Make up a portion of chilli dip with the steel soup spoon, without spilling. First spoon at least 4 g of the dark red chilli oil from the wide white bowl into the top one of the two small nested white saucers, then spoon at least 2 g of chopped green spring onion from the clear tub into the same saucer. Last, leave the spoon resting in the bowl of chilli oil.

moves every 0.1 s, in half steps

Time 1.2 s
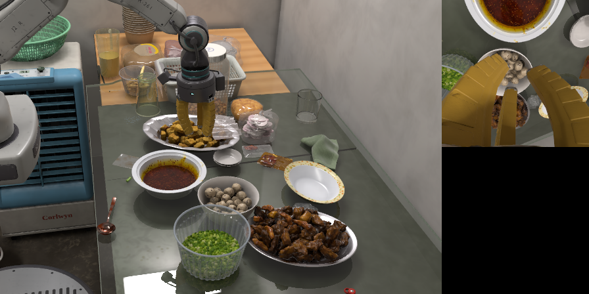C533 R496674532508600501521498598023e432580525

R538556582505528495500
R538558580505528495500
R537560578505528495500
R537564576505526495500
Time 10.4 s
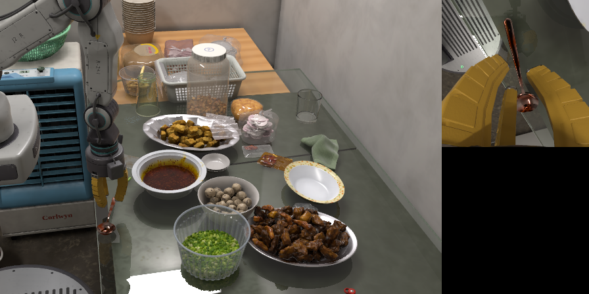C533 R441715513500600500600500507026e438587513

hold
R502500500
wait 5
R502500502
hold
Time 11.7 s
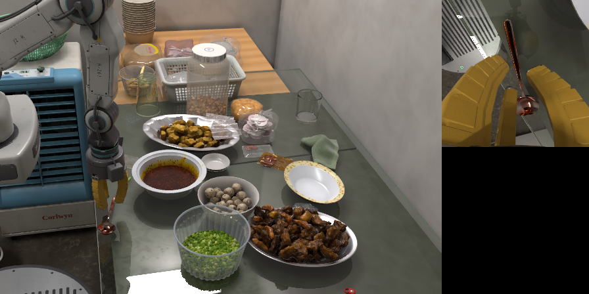C533 R441717513500600500600500507026e439589513

R502536500
R502534500
R500526500
R500520500
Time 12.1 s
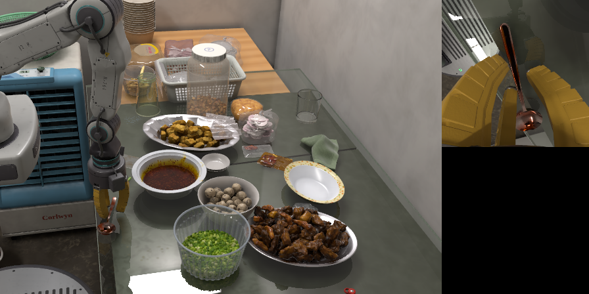C533 R441724513500600500600500506026e443596513

R500514500
hold
R500506500
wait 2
R500506500500500500490
R500506500500500500490
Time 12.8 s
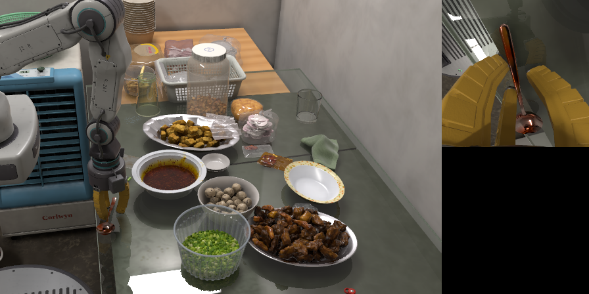C533 R441724513500600500600500506027e444597513

R500506500500500500490
hold
R500506500500500500490
R502506500500500500488
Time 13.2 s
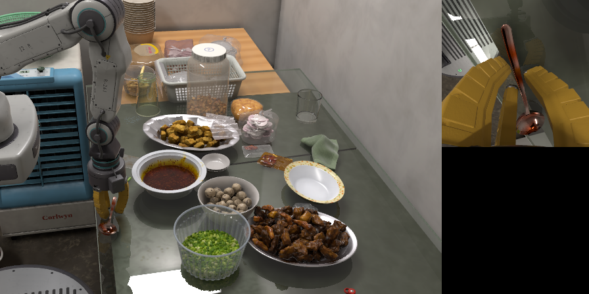C533 R441724513500600500600500506020e444597513

hold
hold
hold
hold
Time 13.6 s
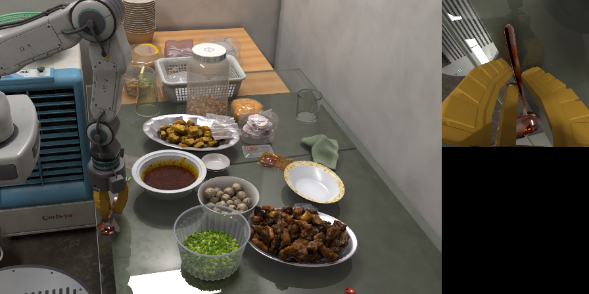C533 R442725513500600500600500506013e444597513

hold
hold
hold
hold
R500492500
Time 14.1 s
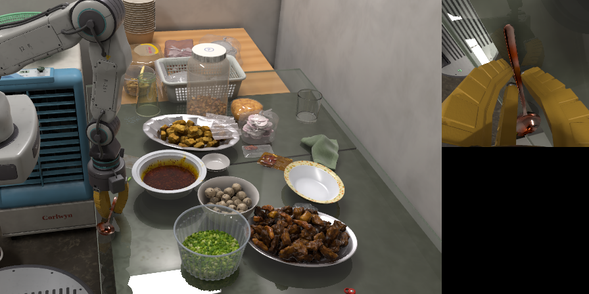C533 R442725513501600500600499506012e444597513

R500478500
R500464500
R502456502
R512452510500504498500
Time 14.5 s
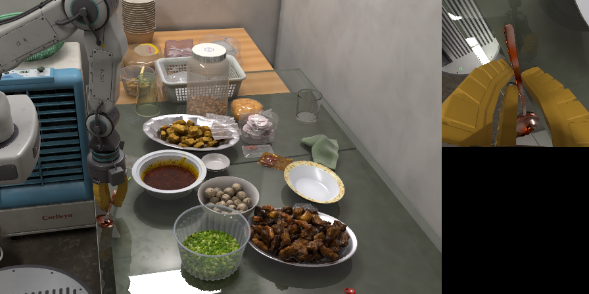C533 R442718513501600500600499506012e440590513

R523452522501510494500
R533454532500514490500
R541456538501516487500
R550458544503518485500
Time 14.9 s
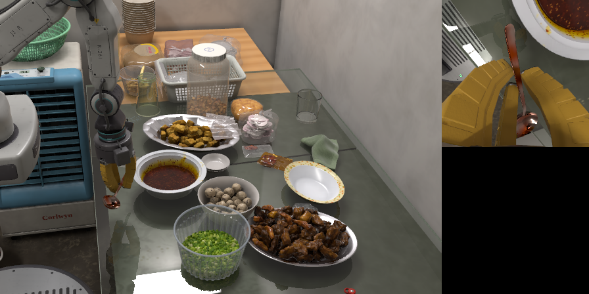C533 R449707520508600500600492497012e433581520

R556458549504522483500
R561464554508526482500
R566468559510528479500
R573472562514530479500
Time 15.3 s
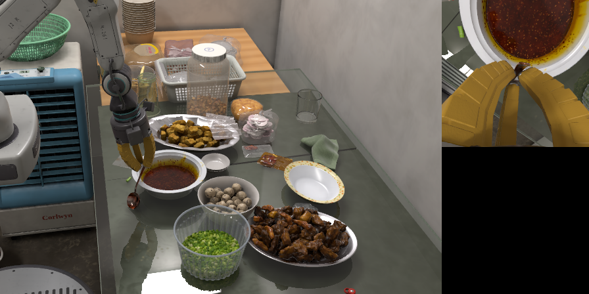C533 R460700530519598502596481480007e429576528

R573476564516534480500
R570482561519534482500
R543492538514522487500
R513498514
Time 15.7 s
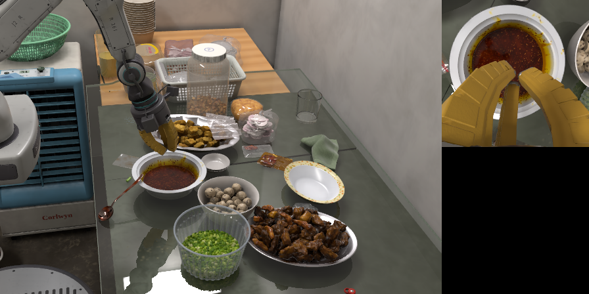C533 R475695542534594507585472455007e429577533

hold
R500500498500500500518
R489500488500502502500
R474502475499506506500
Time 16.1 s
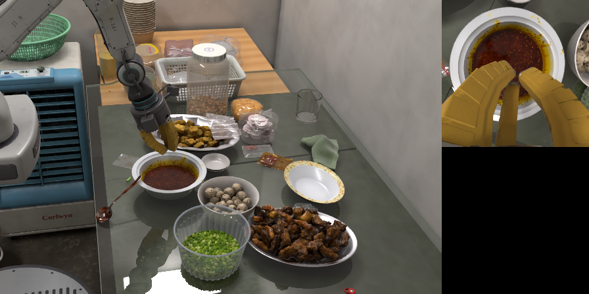C533 R475695542535594507584472453007e428577533

R455504461498510511500
R440506448499516515500
R434510441499518516500
R432516439499520516500
